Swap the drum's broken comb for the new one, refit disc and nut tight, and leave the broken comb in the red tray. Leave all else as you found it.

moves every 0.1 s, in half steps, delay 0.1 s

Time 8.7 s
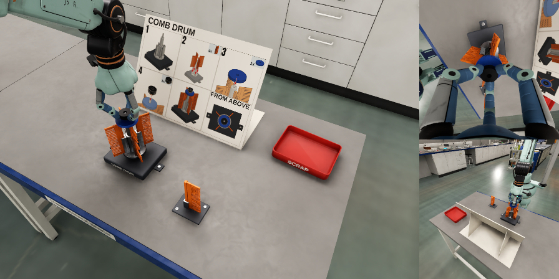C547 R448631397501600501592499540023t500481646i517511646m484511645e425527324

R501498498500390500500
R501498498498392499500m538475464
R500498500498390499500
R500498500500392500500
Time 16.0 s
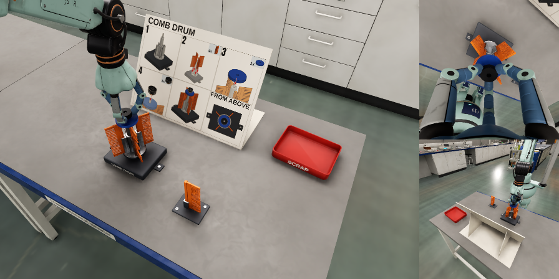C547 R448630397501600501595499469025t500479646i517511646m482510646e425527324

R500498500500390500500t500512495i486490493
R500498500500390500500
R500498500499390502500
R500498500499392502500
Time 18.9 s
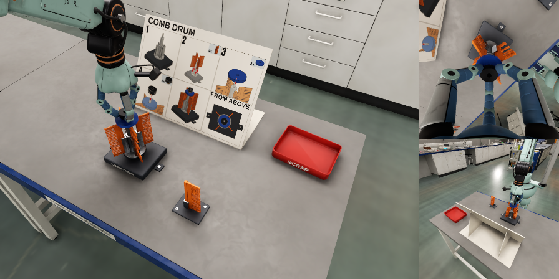C547 R448630397500600501451501413027t500479646i518511646m481511647e425527323

R501502498500536500500t500496500m497502500
R500500500499558502500
R500500500500582500500i502501500m498501500
R500500500500600500500
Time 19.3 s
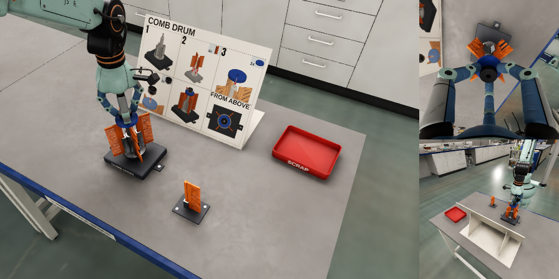C547 R448630397500600501425501434035t500474647i522513646m478513647e425527323

R500500500500606500500t500499500m499500500
R500500500500610500500m499500500
R500500500500610500500i501500500
R500500500500610500500
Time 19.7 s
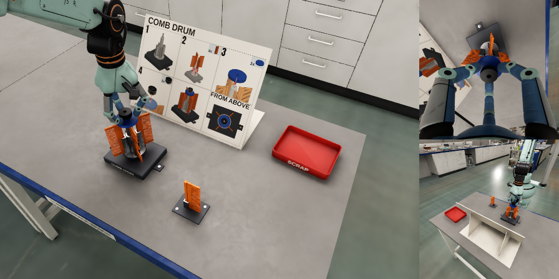C547 R448630397501600501400501507037t500473647i523513646m477513647e425527323

R500500500500610500500
R499500502500610500500
R499500502500610500500
R500500500500608500500
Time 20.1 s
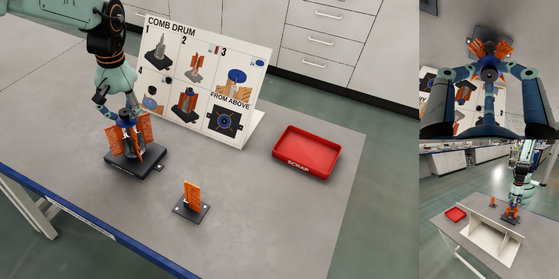C547 R448630397501600501437500578037t500473647i523513646m477513647e425527324

R500500500500610500500
R500500500502608501500
R500500500502608501500
R501498498500608500500
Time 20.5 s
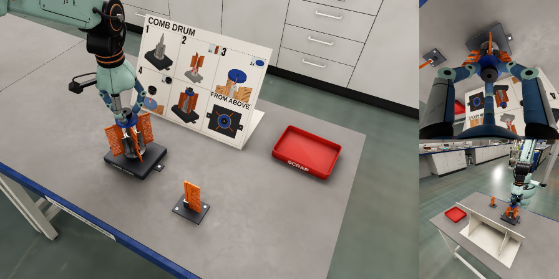C547 R448630397501600501504499600037t500473647i523513646m477513647e425527324

R500500500500610500500
R500500500500610500500
R500500500500608500500
R500500500500608500500
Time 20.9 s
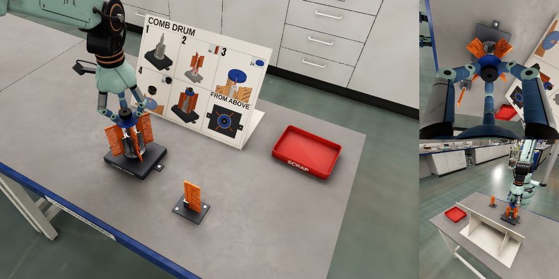C547 R448630397501600501576499565037t500473647i523513646m477513647e425527324

R500500500502610501500
R500500500502610501500
R500498500500610500500
R500500500500610500500
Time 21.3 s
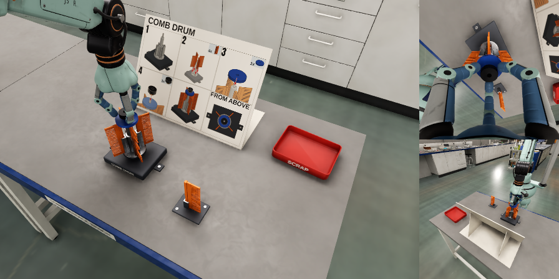C547 R448630397500600501599500490037t500473647i523513646m477513647e425527323

R500500500500610500500
R500500500500610500500
R500500500500610500500
R500500500500606500500
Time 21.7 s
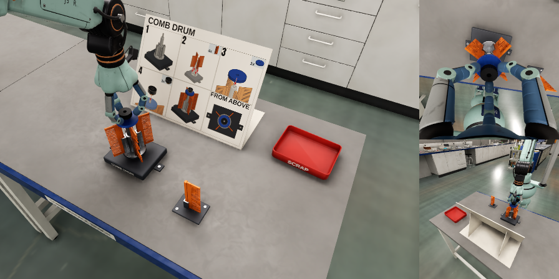C547 R448630397500600501560501420037t500473647i523513646m477513647e426527323

R500500500500590500500
R500500500500570500500
R500500500498538499500
hold
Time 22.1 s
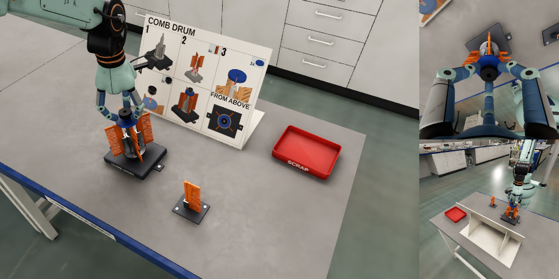C547 R448630397500600501497501400037t500473647i523513646m477513647e426527323

R500500500500502500500
hold
Rt500505500i496498500m505497500
R500500500500496500500
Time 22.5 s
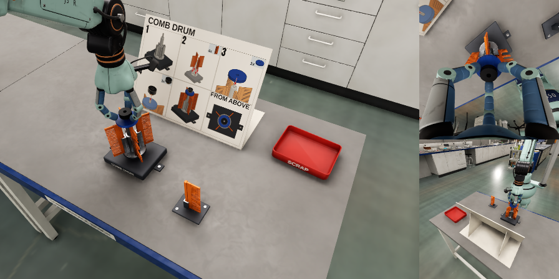C547 R448630397500600501491501400037t500473647i523513646m477513647e425527323

R500500500500494500500t500505500
R500500500500494500500i496498500m505497500
R500500500500490500500t500499500m501500500
R500500500500470500500i496498500
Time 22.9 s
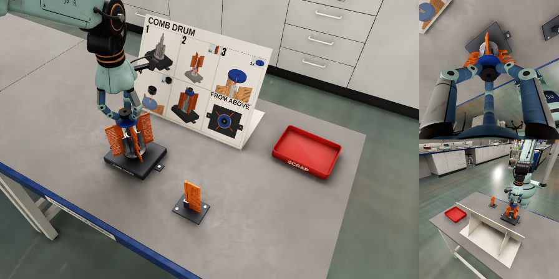C547 R448630397500600501494501400029t500477647i520511646m481511647e425527323

R500500500500444500500t500506498i495497498m507496497
R500500500500418500500t500512496i490494495m513493494
R500500500500400500500t500515494i488491492m517491491
R500500500500394500500t500514494i486490492m518491491
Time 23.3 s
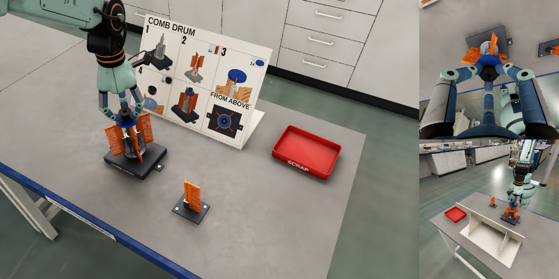C547 R448630397501600501533501406026t500478647i517511647m482510647e425527323

R500500500500390500500
R500498500500392500500
R500498500500390500500i487489492
R500500500500390500500
